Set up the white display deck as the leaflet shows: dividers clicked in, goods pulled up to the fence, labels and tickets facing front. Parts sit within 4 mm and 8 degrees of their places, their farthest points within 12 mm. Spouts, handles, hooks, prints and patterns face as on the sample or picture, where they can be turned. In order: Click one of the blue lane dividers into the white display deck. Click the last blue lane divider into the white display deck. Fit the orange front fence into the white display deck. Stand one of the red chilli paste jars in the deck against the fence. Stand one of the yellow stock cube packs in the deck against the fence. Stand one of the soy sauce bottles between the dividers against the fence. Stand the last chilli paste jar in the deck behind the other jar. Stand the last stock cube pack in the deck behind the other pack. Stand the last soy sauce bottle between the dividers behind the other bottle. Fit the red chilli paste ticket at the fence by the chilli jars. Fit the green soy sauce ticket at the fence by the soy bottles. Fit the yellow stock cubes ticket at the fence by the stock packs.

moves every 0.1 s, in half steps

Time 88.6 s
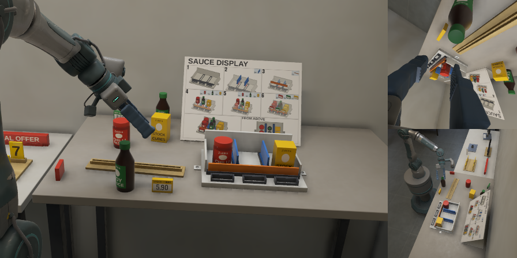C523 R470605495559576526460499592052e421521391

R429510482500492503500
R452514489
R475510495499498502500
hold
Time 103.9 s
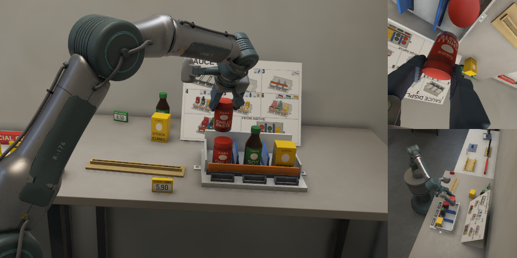C523 R520602535484576563403499476055e463539428

hold
hold
R500516497500500497500
R501538498
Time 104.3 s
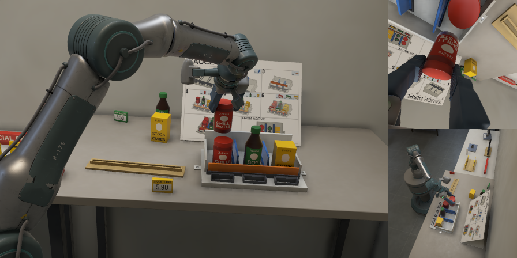C523 R520604535485577562403500476055e463539428

R501564498
R500578497
R498580493
R498568490
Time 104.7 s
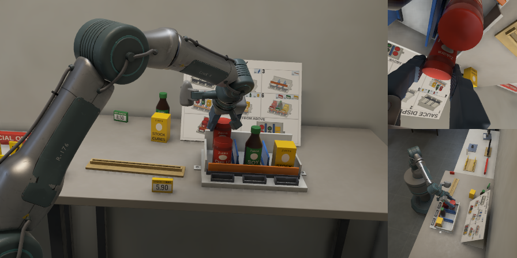C523 R520618535485577563403500476055e465541430

R499548489
R501530490
R500516494
R500508497
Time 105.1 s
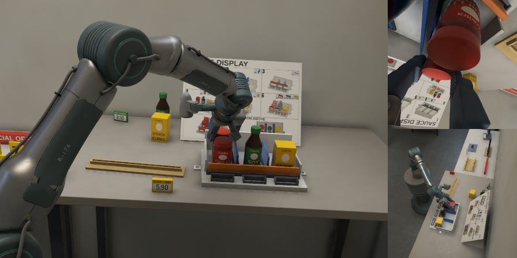C523 R520626534485577563403500476055e466542431

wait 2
R500498497500500500511
hold
R495496496
R493496496
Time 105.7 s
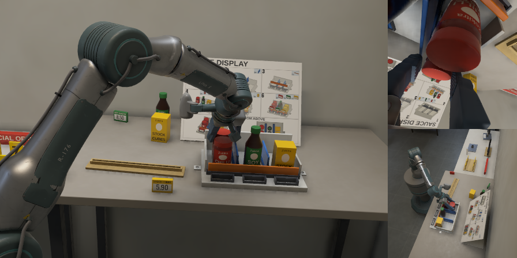C523 R520627534485577562403500476066e466543431

hold
R495496496
hold
hold
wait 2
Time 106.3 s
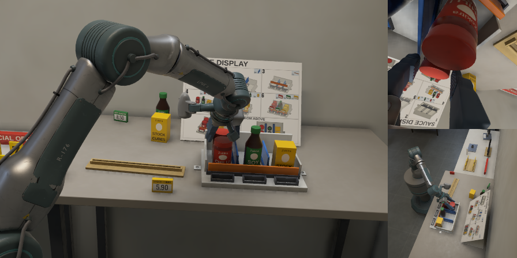C523 R519627533485577562403500476066e465542431

R500498497
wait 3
R500478497
R498458499
R492436504500502500500
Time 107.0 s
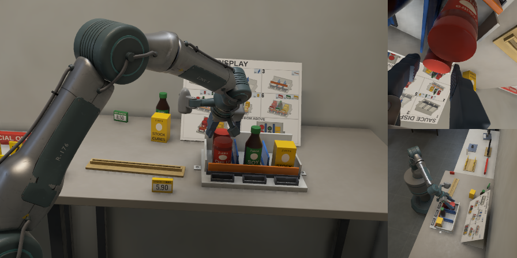C523 R519622533485577562403500477066e465541430

R481432513500506500500
R456446534500512500500
R434470551502516501514
R420490564502518501500
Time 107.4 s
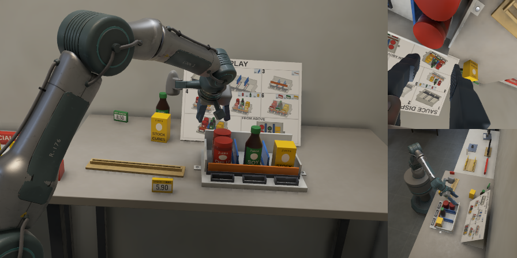C523 R509613541490577564401500485070e458538430

R420494564500520500500
R420496564500520500500
R419496563501520498500
R422498562503520500500
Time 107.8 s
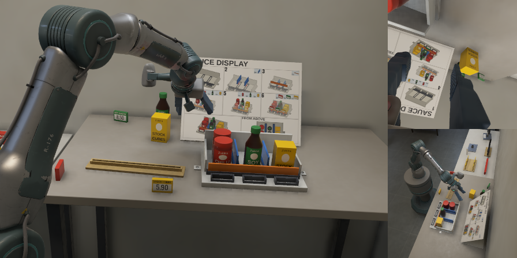C523 R493613555500577564400500499080e449536434

R422500562502520501500
R422504562502520501500
R422506562500520500500
R427510556500518500500
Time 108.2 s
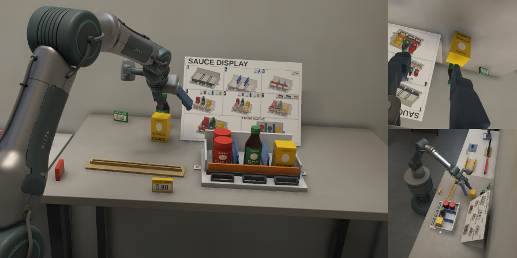C523 R478615568508577563401500513080e442538440

R436514548502516501500
R455520535502512501500
R470520520
R488514508
